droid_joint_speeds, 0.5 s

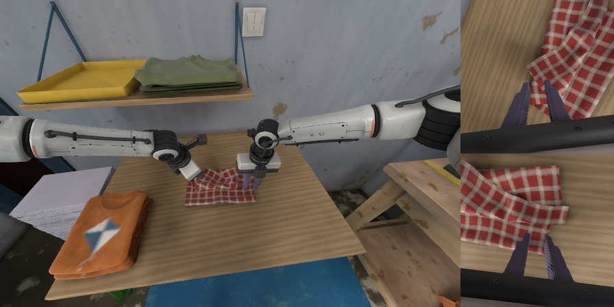R joints 98 30 -115 97 -88 62 -114, 484 -116 890, 8 7 -99, 1 -100 -7, 29. L joints 99 27 -119 98 71 -48 24, 559 77 906, 41 -17 -90, -79 -56 -25, 29. Torso joints 404. Base. Head -6 43. Camera 153 -8 1378, 73 -7 -68, -10 -100 0

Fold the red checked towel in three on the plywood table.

[0.00, 0.02, -0.02, -0.01, 0.04, -0.05, -0.05, 0.75, -0.12, -0.02, 0.09, -0.07, -0.23, 0.00, 0.76, 0.74, 0.004, 0.000, 0.000, 0.000, 0.00, 0.00]
